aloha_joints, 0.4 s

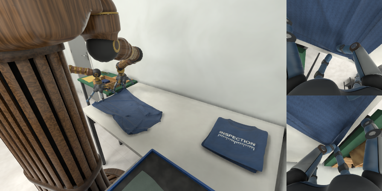R joints -1 75 -108 50 78 -49 10, 864 127 59, 31 16 -94, 61 72 32, 0, tips 0 -6 180, 115 0 177, 1 8 183, -116 0 177. L joints 52 71 -114 102 59 -73 101, 632 260 26, 8 7 -99, -74 -66 -10, 30, tips 0 25 179, 146 0 157, 0 -25 179, -146 0 158. Torso joints 441. Base. Camera -422 -579 694, 83 31 -47, 31 -95 -8
[0.907, 1.239, -1.992, 1.775, 1.026, -1.270, 1.771, 0.15, 0.000, 0.025, 0.179, 0.146, 0.000, 0.157, 0.000, -0.025, 0.179, -0.146, 0.000, 0.158, -0.011, 1.308, -1.880, 0.865, 1.364, -0.851, 0.177, 0.00, 0.000, -0.006, 0.180, 0.115, 0.000, 0.177, 0.001, 0.008, 0.183, -0.116, 0.000, 0.177, 0.441, 0.000, 0.000, 0.000]

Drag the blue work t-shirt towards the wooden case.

[0.914, 1.254, -1.974, 1.803, 1.039, -1.294, 1.776, 0.18, 0.000, 0.028, 0.179, 0.146, 0.000, 0.157, 0.000, -0.028, 0.179, -0.146, 0.000, 0.158, -0.005, 1.317, -1.870, 0.876, 1.373, -0.870, 0.171, 0.00, 0.000, 0.020, 0.162, 0.116, 0.000, 0.177, 0.000, -0.035, 0.153, -0.116, 0.000, 0.177, 0.441, 0.000, 0.000, 0.000]
